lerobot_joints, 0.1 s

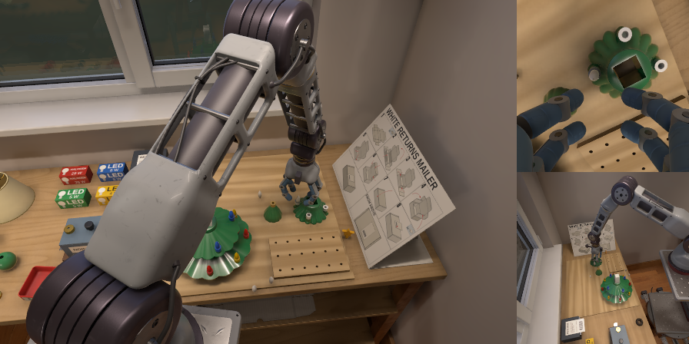R joints 23 60 94 0 26 83, 737 -226 109, 0 0 -100, -27 -96 0, 35, tips 18 -26 147, 18 26 146, -18 26 147, -18 -26 147. Torso joints 546. Base. Camera 68 -199 908, 68 10 -73, 12 -99 -2
{"j1.pos": 22.7, "j2.pos": 60.2, "j3.pos": 94.1, "j4.pos": 0.1, "j5.pos": 25.9, "j6.pos": 82.5, "grip.pos": 28, "thumb_x.pos": 18.4, "thumb_y.pos": -25.5, "thumb_z.pos": 146.6, "index_x.pos": 18.4, "index_y.pos": 25.9, "index_z.pos": 146.5, "middle_x.pos": -18.4, "middle_y.pos": 25.9, "middle_z.pos": 146.7, "ring_x.pos": -18.4, "ring_y.pos": -25.8, "ring_z.pos": 146.7, "t1.pos": 545.7, "forward.pos": 0.0, "left.pos": 0.0, "turn_left.pos": 0.0}

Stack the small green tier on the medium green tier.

{"j1.pos": 24.9, "j2.pos": 63.8, "j3.pos": 87.2, "j4.pos": -0.5, "j5.pos": 28.9, "j6.pos": 76.3, "grip.pos": 42, "thumb_x.pos": 18.3, "thumb_y.pos": -35.5, "thumb_z.pos": 146.6, "index_x.pos": 18.4, "index_y.pos": 35.9, "index_z.pos": 146.5, "middle_x.pos": -18.4, "middle_y.pos": 35.8, "middle_z.pos": 146.7, "ring_x.pos": -18.4, "ring_y.pos": -35.8, "ring_z.pos": 146.7, "t1.pos": 545.7, "forward.pos": 0.0, "left.pos": 0.1, "turn_left.pos": 0.0}
